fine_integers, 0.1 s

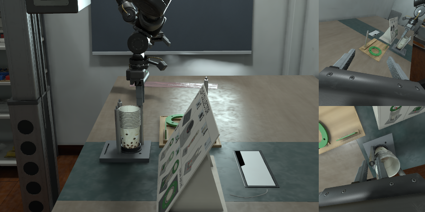R 335 -234 188, 0 0 -100, -18 -98 0, 24. L 427 324 284, 40 -86 -31, -91 -42 2, 88. Base. Camera 352 -1556 625, 4 94 -33, 100 -4 -1
33545,-23440,18779,31260,-2819,7,2384,42673,32421,28384,18017,-11352,12880,8802,0,0,0

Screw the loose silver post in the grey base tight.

33457,-23444,18770,30926,5368,16,2384,42677,32427,28403,18021,-11356,12881,8802,-1,4,-1
